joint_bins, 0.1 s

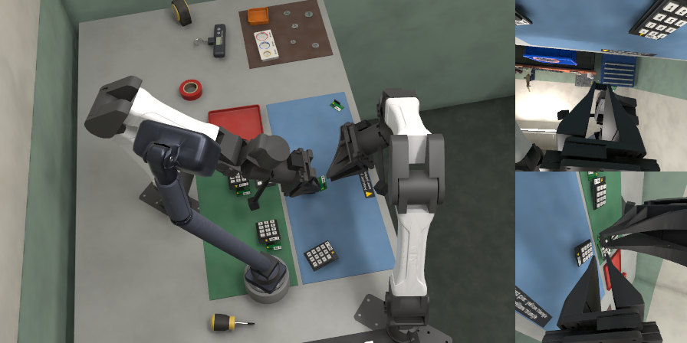R joints 31 26 92 70 33 -15, 260 -19 109, -49 68 -55, -40 38 83, 15. L joints 69 -23 147 -1 108 5, 223 9 95, 57 -64 -52, 78 62 10, 17. Camera -444 -389 1316, 43 36 -83, 54 -84 -8

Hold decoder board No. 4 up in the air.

130 127 131 122 128 131 53 128 128 128 128 128 128 25
